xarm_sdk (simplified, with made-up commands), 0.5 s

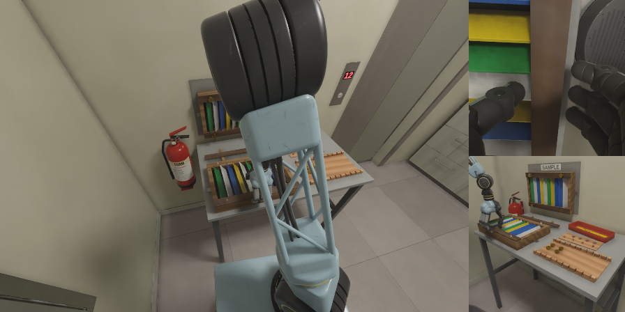R 479 11 77, 0 0 -100, -100 -10 0, 49, tips 0 -37 176, 30 35 178, 0 35 178, -30 35 178. Base. Camera 21 192 795, 71 -10 -70, -15 -99 0
arm.set_servo_cartesian([479.5, 10.7, 77.4, 180.0, 0.2, -84.4])
arm.set_gripper_position(275)
arm.move_thumb(0.0, -37.3, 175.9)
arm.move_index(30.3, 35.0, 178.5)
arm.move_middle(0.0, 35.2, 178.4)
arm.move_ring(-30.3, 35.4, 178.0)
base.move(0.0, 0.0, 0.0)

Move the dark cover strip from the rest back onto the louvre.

arm.set_servo_cartesian([508.0, 13.9, 116.6, 180.1, 0.3, -70.2])
arm.set_gripper_position(280)
arm.move_thumb(0.0, -37.5, 175.9)
arm.move_index(30.3, 35.2, 178.4)
arm.move_middle(0.0, 35.4, 178.3)
arm.move_ring(-30.3, 36.2, 178.0)
